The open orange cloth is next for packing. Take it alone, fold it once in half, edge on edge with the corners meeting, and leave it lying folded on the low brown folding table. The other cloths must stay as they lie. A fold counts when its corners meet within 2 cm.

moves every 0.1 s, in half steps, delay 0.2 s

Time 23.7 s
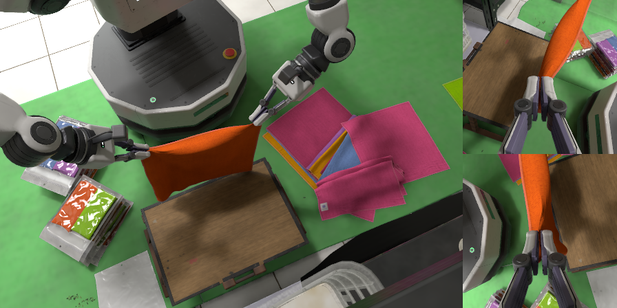C566 R444661325555580525517519403002e368562341 L507663344431557455437485577002e517569405

hold
hold
hold
hold
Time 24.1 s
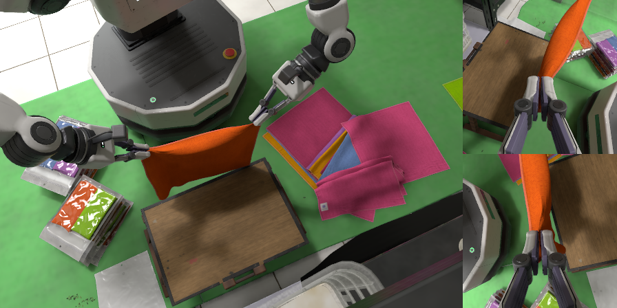C566 R444661325555580525517519403002e368562341 L507663344431557455437485577002e517569405

hold
hold
hold
hold
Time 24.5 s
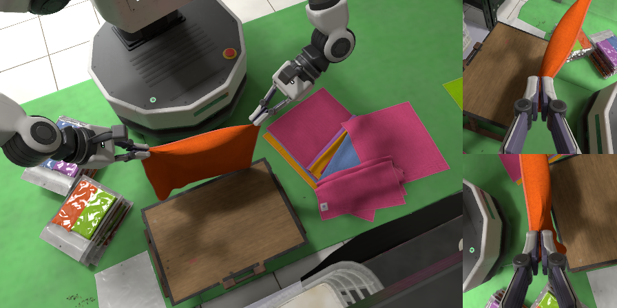C566 R444661325555580525517519403002e368562341 L507663344431557455437485577002e517569405

hold
hold
hold
hold
hold
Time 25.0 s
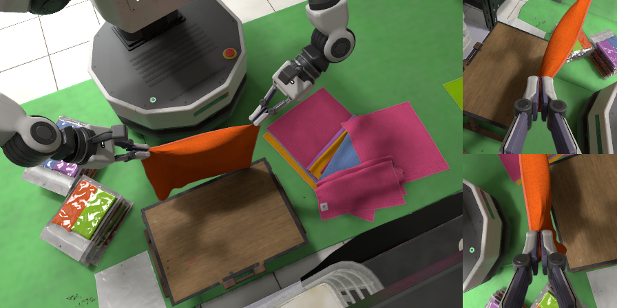C566 R444661325555580525517519403002e368562341 L507663344431557455437485577002e517569405

hold
hold
hold
hold
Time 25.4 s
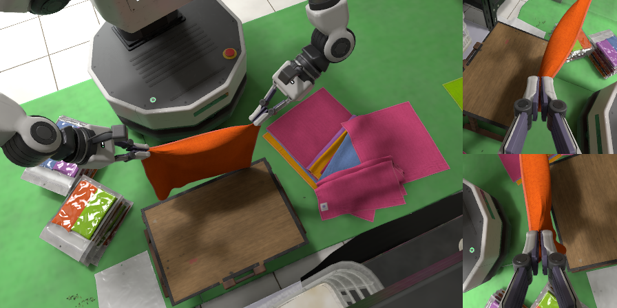C566 R444661325555580525517519403002e368562341 L507663344431557455437485577002e517569405

hold
hold
hold
hold
hold
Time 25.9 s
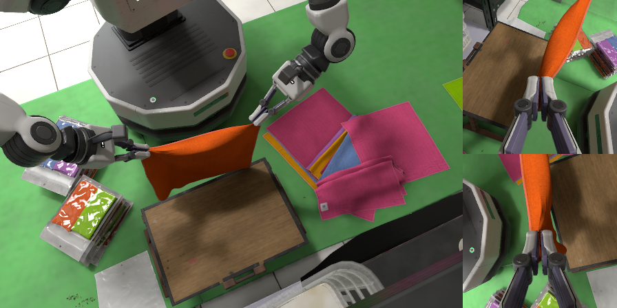C566 R444661325555580525517519403002e368562341 L507663344431557455437485577002e517569405

hold
hold
hold
hold
hold
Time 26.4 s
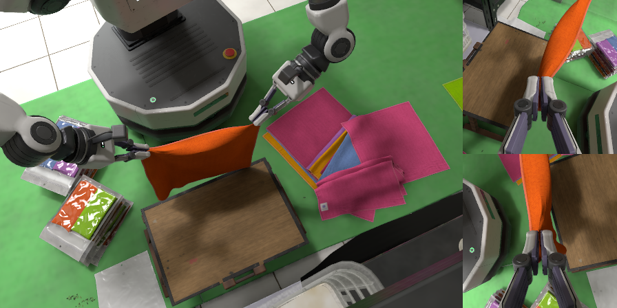C566 R444661325555580525517519403002e368562341 L507663344431557455437485577002e517569405

hold
hold
hold
hold
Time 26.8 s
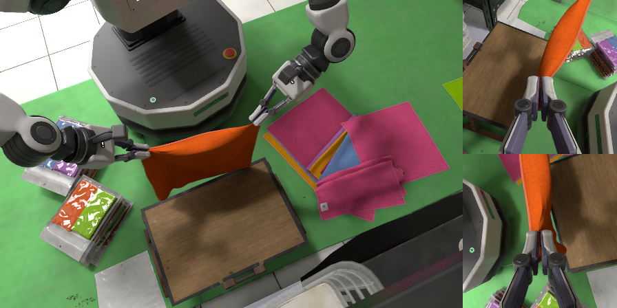C566 R444661325555580525517519403002e368562341 L507663344431557455437485577002e517569405

hold
hold
hold
hold
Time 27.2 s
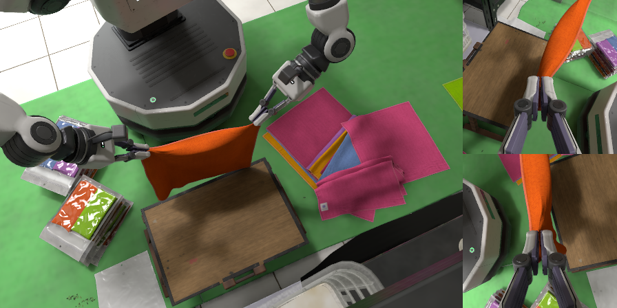C566 R444661325555580525517519403002e368562341 L507663344431557455437485577002e517569405

hold
hold
hold
hold
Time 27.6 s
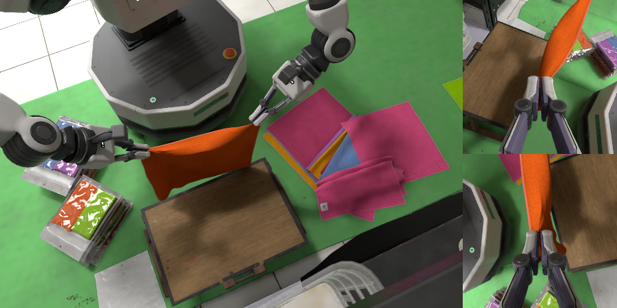C566 R444661325555580525517519403002e368562341 L507663344431557455437485577002e517569405

hold
hold
hold
hold
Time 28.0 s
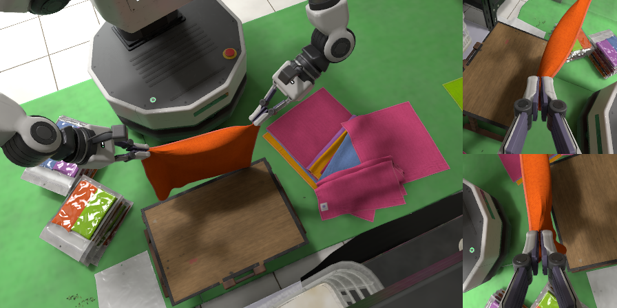C566 R444661325555580525517519403002e368562341 L507663344431557455437485577002e517569405

hold
hold
hold
hold
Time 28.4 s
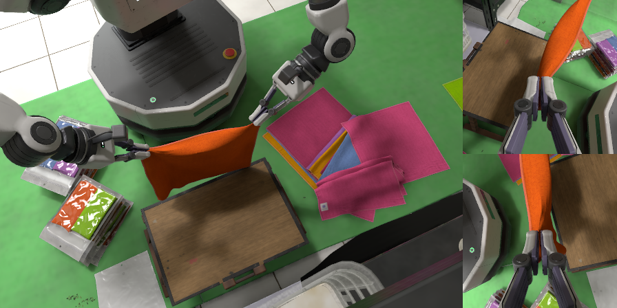C566 R444661325555580525517519403002e368562341 L507663344431557455437485577002e517569405

hold
hold
hold
hold
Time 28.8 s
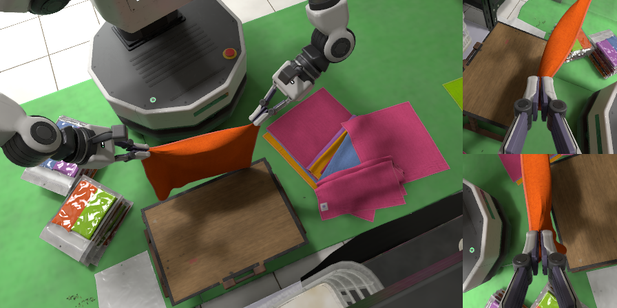C566 R444661325555580525517519403002e368562341 L507663344431557455437485577002e517569405

hold
hold
hold
hold
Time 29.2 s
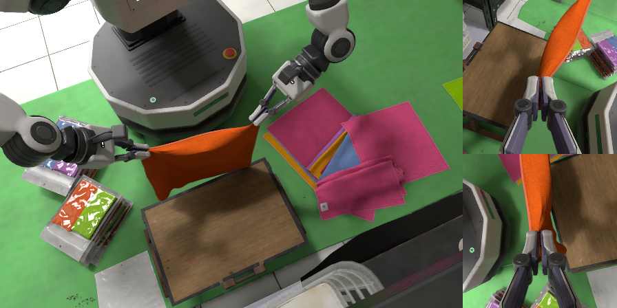C566 R444661325555580525517519403002e368562341 L507663344431557455437485577002e517569405

hold
hold
hold
hold
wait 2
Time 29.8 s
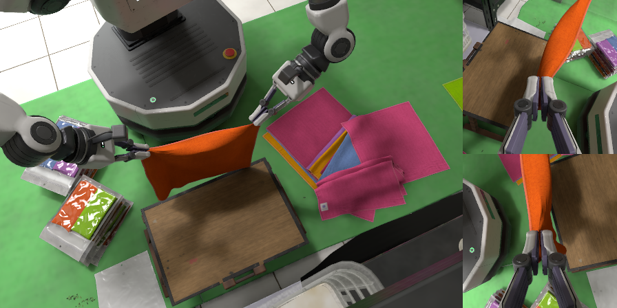C566 R444661325555580525517519403002e368562341 L507663344431557455437485577002e517569405

hold
hold
hold
hold
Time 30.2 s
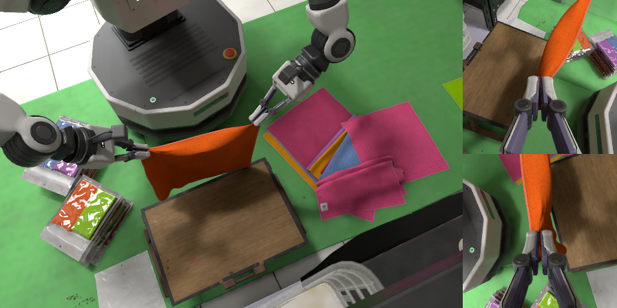C566 R444661325555580525517519403002e368562341 L507663344431557455437485577002e517569405

hold
hold
hold
hold
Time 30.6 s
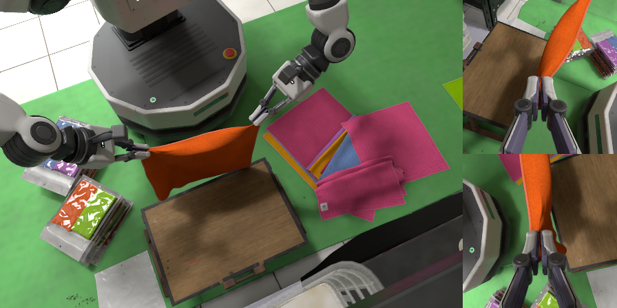C566 R444661325555580525517519403002e368562341 L507663344431557455437485577002e517569405

hold
hold
hold
hold
hold
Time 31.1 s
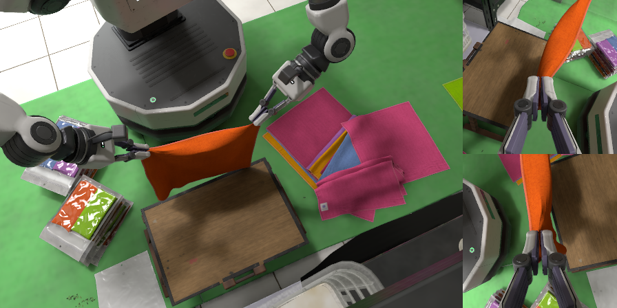C566 R444661325555580525517519403002e368562341 L507663344431557455437485577002e517569405

hold
hold
hold
R500502500499502498500
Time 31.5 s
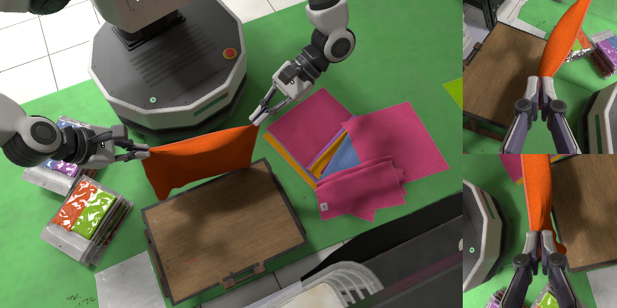C566 R444661325555580525517519403002e368562341 L507663344431557455437485577002e517569405

R503506492497506499500 L503504492501500497500
R506512483496512500500 L508508482504498494500
R511520468492518501500 L511516469507496491500
R513528458489520500500 L514522460507494491500
